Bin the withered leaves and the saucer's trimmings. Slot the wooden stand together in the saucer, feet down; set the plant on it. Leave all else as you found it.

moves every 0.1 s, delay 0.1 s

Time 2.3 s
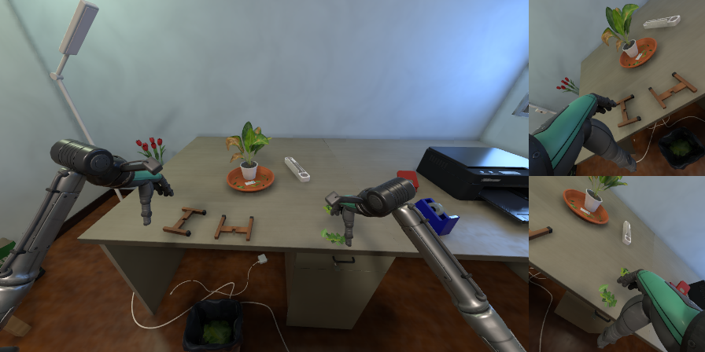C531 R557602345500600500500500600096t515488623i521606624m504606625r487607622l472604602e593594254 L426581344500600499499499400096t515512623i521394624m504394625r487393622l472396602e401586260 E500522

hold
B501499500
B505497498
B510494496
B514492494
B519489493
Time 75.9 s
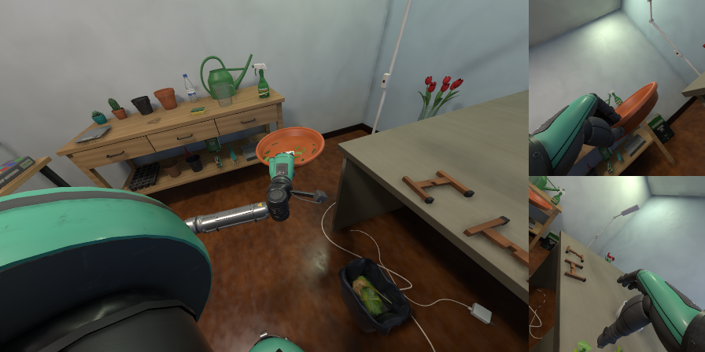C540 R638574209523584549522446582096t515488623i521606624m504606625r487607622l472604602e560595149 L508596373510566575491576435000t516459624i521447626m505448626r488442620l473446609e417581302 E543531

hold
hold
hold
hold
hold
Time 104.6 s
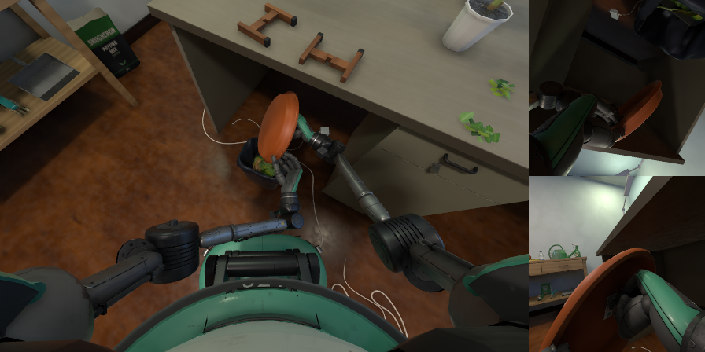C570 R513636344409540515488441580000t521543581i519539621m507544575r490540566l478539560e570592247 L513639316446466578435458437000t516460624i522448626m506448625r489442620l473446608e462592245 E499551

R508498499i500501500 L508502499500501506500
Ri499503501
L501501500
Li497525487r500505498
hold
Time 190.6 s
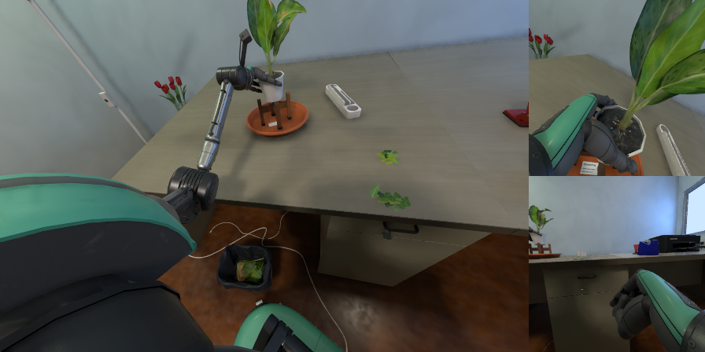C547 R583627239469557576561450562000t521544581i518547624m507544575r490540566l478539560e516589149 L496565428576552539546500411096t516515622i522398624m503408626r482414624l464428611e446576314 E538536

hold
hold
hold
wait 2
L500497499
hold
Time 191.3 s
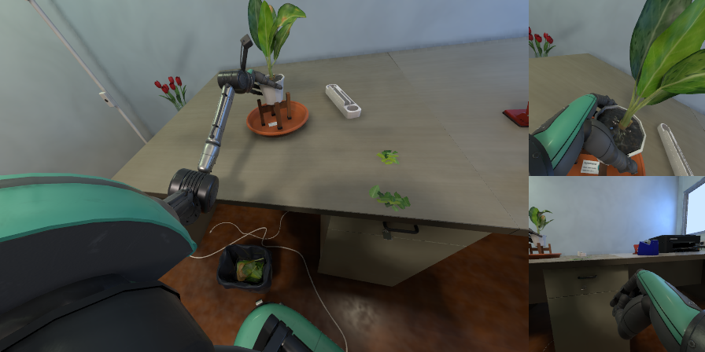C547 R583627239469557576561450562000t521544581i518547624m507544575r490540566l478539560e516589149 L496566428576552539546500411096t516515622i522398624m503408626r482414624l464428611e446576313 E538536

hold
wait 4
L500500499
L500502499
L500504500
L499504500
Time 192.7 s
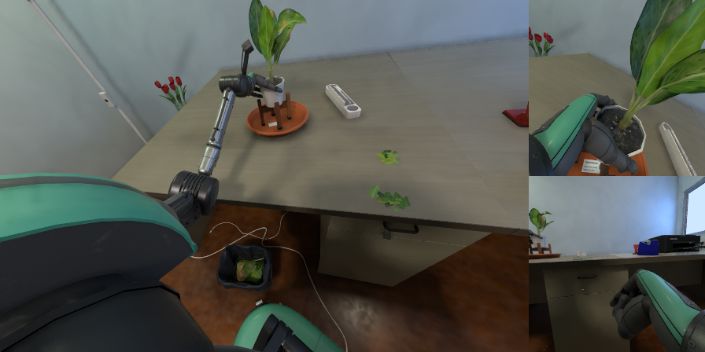C547 R583627239469557576561450562000t521544581i518547624m507544575r490540566l478539560e516589149 L496569428575552540546501411096t516515622i523398624m503408626r482414624l464428611e446578313 E538536

L499498500
hold
hold
hold
hold
hold
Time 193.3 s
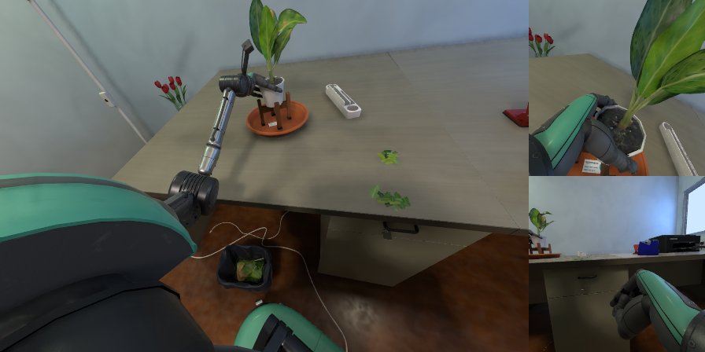C547 R583627239469557576561450562000t521544581i518547624m507544575r490540566l478539560e516589149 L496569428575553540546501411096t516515622i523398624m503408626r482414624l464428611e446578313 E538536

L501499500t498494502i500504501m500505500r501505500l502502500
Lt501500500i500500501m501500500r501500500l501500500
Lt500500499i500499500m500499500r500499500l500499500
Lt500500499i500499500m500498500r500499500l501498500
Lt499501499i500499500m500498500r499498500l500498500
Lt500502499i500498500m500497500r499497500l501497499
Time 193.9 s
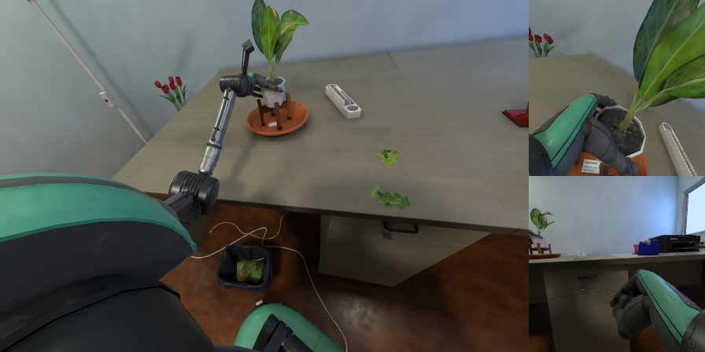C547 R583627239469557576561450562000t521544581i518547624m507544575r490540566l478539560e516589149 L496569429575552540546501411096t517517620i523396624m503406627r482412624l464426611e446578313 E538536

Lt499507497i499492496m500487499r501484499l504493498
Lt500512493i499487493m500479493r504477494l506488498
Lt500509495i499488493m501484494l503487499
Lt499502497m501490494r504490495l503490499
Lt499497500i500495496r502492496l503492497
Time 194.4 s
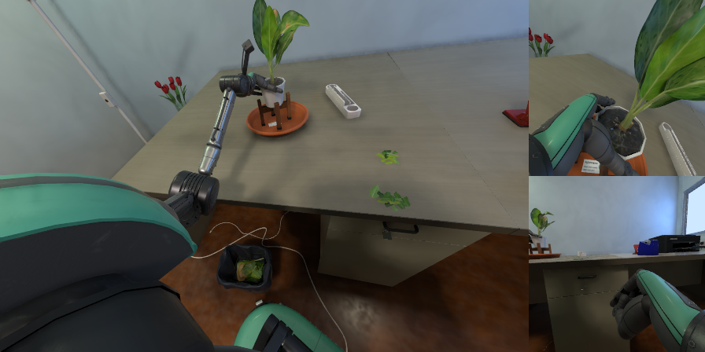C547 R583627239469557576561450562000t521544581i518547624m507544575r490540566l478539560e516589149 L496569428575552540546501411096t516529614i521385620m504386621r485389619l468411609e446578313 E538536

Lt499497502i500496497r502494497l503489495
Lt499497502l502486493
Ll501484491
Lt500498501l500486490
hold
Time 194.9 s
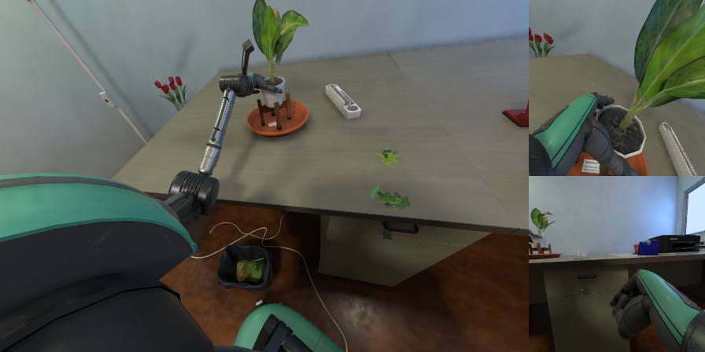C547 R583627239469557576561450562000t521544581i518547624m507544575r490540566l478539560e516589149 L496569428575552540546501411096t515525616i521384620m504383619r487382616l472392600e446578313 E538536

Ll500496497
Ll499496497
hold
hold
hold
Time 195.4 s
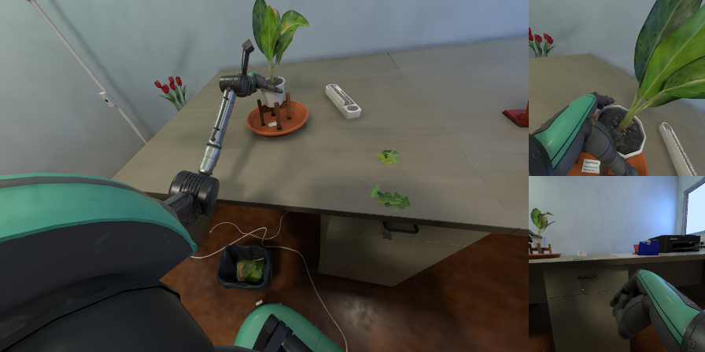C547 R583627239469557576561450562000t521544581i518547624m507544575r490540566l478539560e516589149 L496569428575552540546501411096t515523617i521384620m504383619r487382616l471385595e446578313 E538536

hold
hold
hold
L499501500
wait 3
L489498494
L477496487499500499500
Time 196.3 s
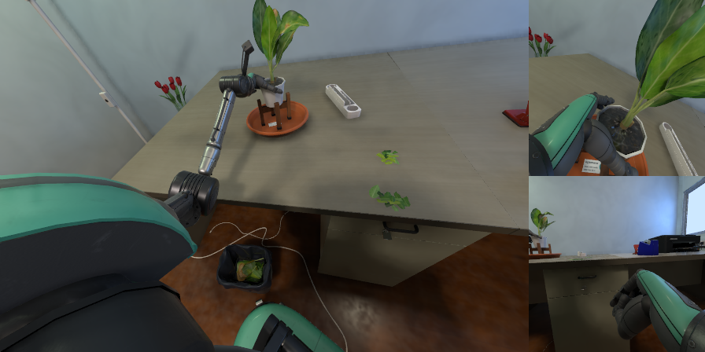C547 R583627239469557576561450562000t521544581i518547624m507544575r490540566l478539560e516589149 L495569428575552540546501411096t515523617i521384620m504383619r487382616l471385595e445578312 E538536

L467494482
L462492480
L458489478
L456486478
L463487481
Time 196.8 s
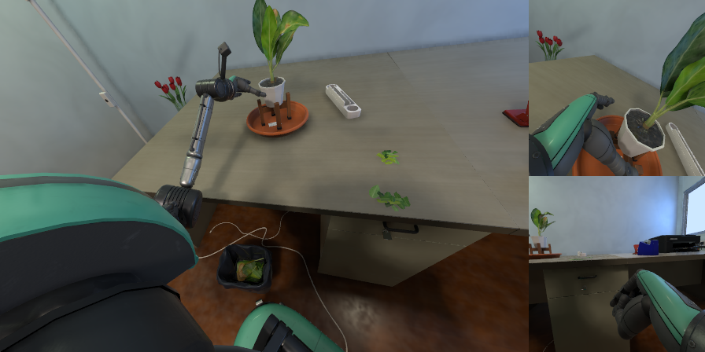C547 R583627239469557576561450562000t521544581i518547624m507544575r490540566l478539560e516589149 L476565418576552540546500411096t515523617i521384620m504383619r487382616l471385595e430582304 E538536

L474490486
L487494493
L496497498
hold
hold
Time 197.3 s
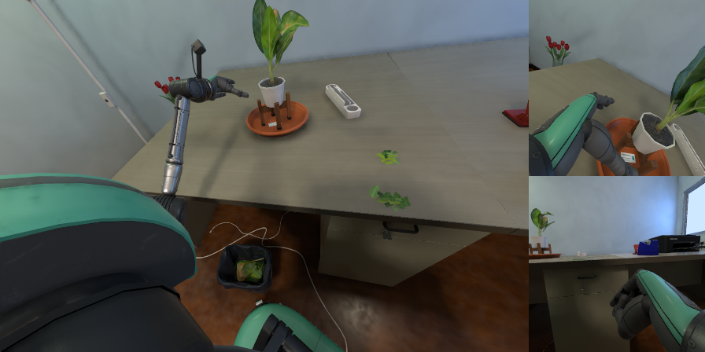C547 R583627239469557576561450562000t521544581i518547624m507544575r490540566l478539560e516589149 L467561413576552539546500411096t515523617i521384620m504383619r487382616l471385595e426583302 E538536

hold
hold
hold
hold
hold
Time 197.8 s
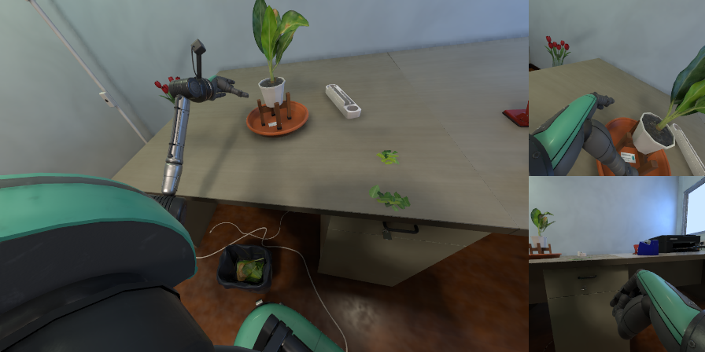C547 R583627239469557576561450562000t521544581i518547624m507544575r490540566l478539560e516589149 L467561413576552539546500411096t515523617i521384620m504383619r487382616l471385595e426583302 E538536

hold
hold
hold
hold
hold
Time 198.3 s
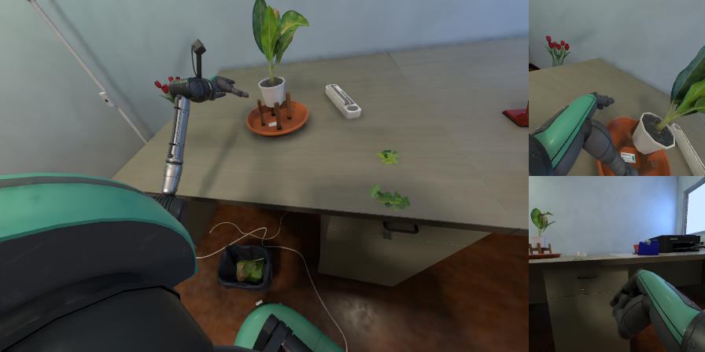C547 R583627239469557576561450562000t521544581i518547624m507544575r490540566l478539560e516589149 L467561413576552539546500411096t515523617i521384620m504383619r487382616l471385595e426583302 E538536

done
